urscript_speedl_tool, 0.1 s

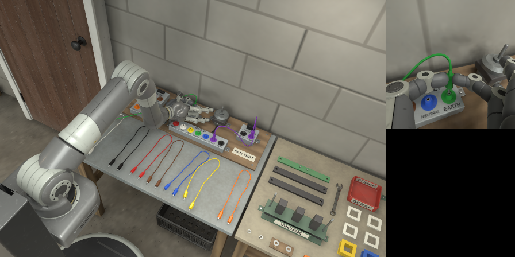R 81 1197 1147, 68 34 65, 69 0 -73, 5, tips 0 -16 158, 30 95 176, 0 12 160, -30 97 176. Base. Camera 1289, 5 77 64, 100 -6 0

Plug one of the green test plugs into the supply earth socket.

speedl(in_tool([-0.015, 0.001, 0.005, 0.00, 0.00, 0.00]), a=5)
rq_move(255)
set_thumb([0.000, 0.000, 0.000])
set_index([0.000, 0.000, 0.000])
set_middle([0.000, 0.000, 0.000])
set_ring([0.000, 0.000, 0.000])
set_base([0.000, 0.000, 0.00])
